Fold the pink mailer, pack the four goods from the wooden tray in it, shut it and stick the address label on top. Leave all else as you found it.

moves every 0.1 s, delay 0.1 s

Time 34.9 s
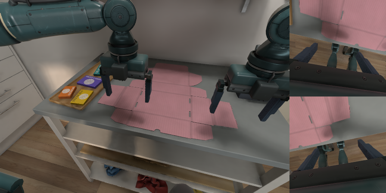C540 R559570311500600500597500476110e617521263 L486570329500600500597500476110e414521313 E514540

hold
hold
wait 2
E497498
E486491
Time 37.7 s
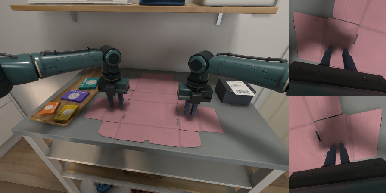C536 R542599350500600499599500486009e591537293 L468598361500600500599500485030e413537311 E508536

R501511499 L501511499
R504512494 L504508495
R508512489 L507508489499500500500
R512512482e516500491 L511508482e499498499
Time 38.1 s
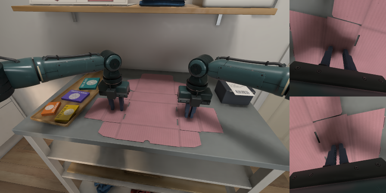C536 R543600350499600501599501486009e593538293 L469601361500600502599500486029e413539312 E508536

R515513477 L514508477
R517513475 L516508475
R518513474 L516509475
R519513474 L516509475
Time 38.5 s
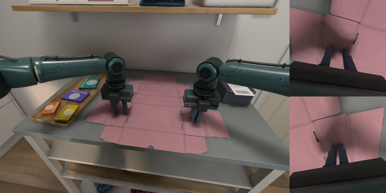C536 R547600343499600502599501486008e600537289 L474601354500600501599500486030e413537312 E508536

R518513475 L515509475
R516513478 L513509479498500501500
R513513481 L510509482
R509513487 L506509488
